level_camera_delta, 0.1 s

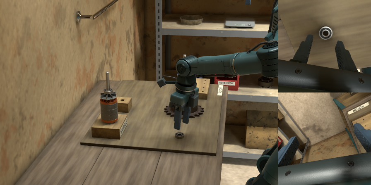R 472 385 1991, 0 100 0, -45 0 -89, 110. L 128 689 1422, -8 99 6, 59 0 81, 46. Base. Camera 1579, -1 38 93, 100 2 0

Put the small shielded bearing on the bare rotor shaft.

R500500500 L499506502500500500500
